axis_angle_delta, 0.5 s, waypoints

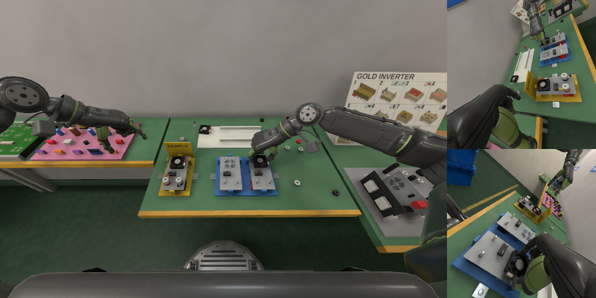R 420 -134 50, 0 -1 -100, -2 100 -1, 30, tips 15 15 124, 15 75 125, 6 45 63, -10 43 56, -22 42 51. L 419 304 146, 0 0 -100, -58 82 0, 59, tips 15 4 124, 15 -97 125, 7 -44 74, -10 -40 66, -21 -39 59. Base. Head 0 50. Camera 99 1 498, 64 0 -77, 0 -100 0

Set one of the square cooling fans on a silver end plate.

right position: 0.0 -0.1 -0.5; gripper: 3.2; thumb: 0.0 -0.2 0.0; index: 0.0 0.2 0.0; middle: 0.0 0.0 0.0; ring: 0.0 0.0 0.0; little: 0.1 -0.1 0.0
left position: 0.0 0.0 0.0; gripper: 5.9; thumb: 0.0 0.1 0.0; index: 0.0 0.0 0.0; middle: 0.0 0.0 0.0; ring: 0.0 0.0 0.0; little: 0.0 0.0 0.0
base: 0.0 0.0 0.0
